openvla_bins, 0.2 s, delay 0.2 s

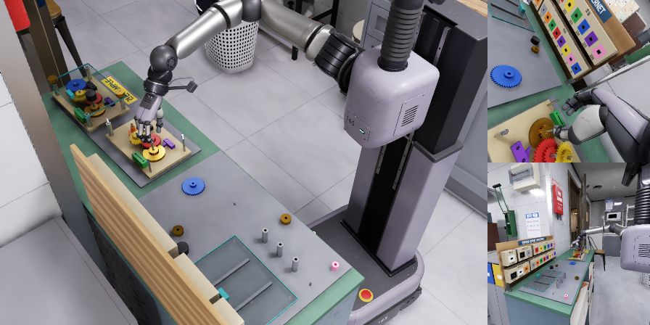R -239 -75 1352, 0 68 74, -50 64 -58, 29, tips 13 18 104, 20 60 105, 5 60 106, -8 34 55. Base. Camera 1054, 0 -68 -74

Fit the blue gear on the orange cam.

152 150 119 129 126 126 91 128 128 128 128 128 128 128 128 128 128 128 128 128 128 128
